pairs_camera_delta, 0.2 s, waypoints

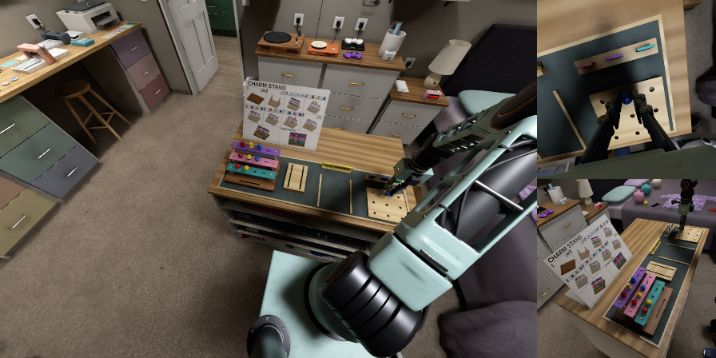R 527 55 783, 0 56 83, 97 20 -13, 24. Base. Camera 731, 0 -56 -83

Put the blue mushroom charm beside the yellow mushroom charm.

position x=+0 y=-5 z=-8 grip=-24 | base forward=+0 left=+0 turn_left=+0.0
